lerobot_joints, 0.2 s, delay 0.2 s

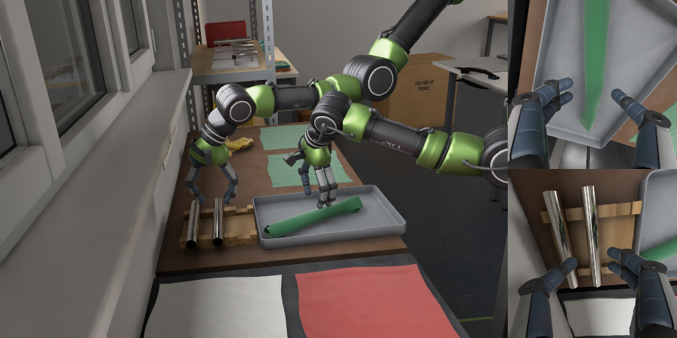R joints -17 39 55 -13 -56 -160, 740 -47 897, 0 0 -100, -100 0 0, 44, tips 0 -31 146, 12 29 147, -12 30 146. L joints -27 9 98 26 -77 140, 494 -47 877, 0 0 -100, 36 -93 0, 56, tips 0 37 145, 12 -36 147, -12 -36 147. Torso joints 656. Base. Camera 673 917 1370, -3 -92 -39, -100 6 -7
{"right_j1.pos": -16.5, "right_j2.pos": 39.4, "right_j3.pos": 55.2, "right_j4.pos": -12.8, "right_j5.pos": -56.4, "right_j6.pos": -160.0, "right_grip.pos": 35, "right_thumb_x.pos": 0.0, "right_thumb_y.pos": -31.2, "right_thumb_z.pos": 145.5, "right_index_x.pos": 11.5, "right_index_y.pos": 29.4, "right_index_z.pos": 146.6, "right_middle_x.pos": -11.5, "right_middle_y.pos": 30.1, "right_middle_z.pos": 146.3, "left_j1.pos": -27.4, "left_j2.pos": 9.2, "left_j3.pos": 98.3, "left_j4.pos": 26.2, "left_j5.pos": -76.7, "left_j6.pos": 139.6, "left_grip.pos": 44, "left_thumb_x.pos": 0.0, "left_thumb_y.pos": 36.6, "left_thumb_z.pos": 145.2, "left_index_x.pos": 11.5, "left_index_y.pos": -36.0, "left_index_z.pos": 146.6, "left_middle_x.pos": -11.5, "left_middle_y.pos": -36.3, "left_middle_z.pos": 146.7, "t1.pos": 655.9, "forward.pos": 0.0, "left.pos": 0.0, "turn_left.pos": 0.0}

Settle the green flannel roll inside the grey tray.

{"right_j1.pos": -16.5, "right_j2.pos": 39.4, "right_j3.pos": 55.2, "right_j4.pos": -12.8, "right_j5.pos": -56.4, "right_j6.pos": -160.0, "right_grip.pos": 35, "right_thumb_x.pos": 0.0, "right_thumb_y.pos": -30.8, "right_thumb_z.pos": 145.3, "right_index_x.pos": 11.5, "right_index_y.pos": 29.7, "right_index_z.pos": 146.7, "right_middle_x.pos": -11.5, "right_middle_y.pos": 30.4, "right_middle_z.pos": 146.4, "left_j1.pos": -27.4, "left_j2.pos": 9.1, "left_j3.pos": 96.6, "left_j4.pos": 26.4, "left_j5.pos": -75.1, "left_j6.pos": 138.7, "left_grip.pos": 37, "left_thumb_x.pos": 0.0, "left_thumb_y.pos": 30.1, "left_thumb_z.pos": 144.3, "left_index_x.pos": 11.5, "left_index_y.pos": -30.4, "left_index_z.pos": 145.7, "left_middle_x.pos": -11.5, "left_middle_y.pos": -30.8, "left_middle_z.pos": 145.7, "t1.pos": 655.9, "forward.pos": 0.0, "left.pos": 0.1, "turn_left.pos": 0.0}
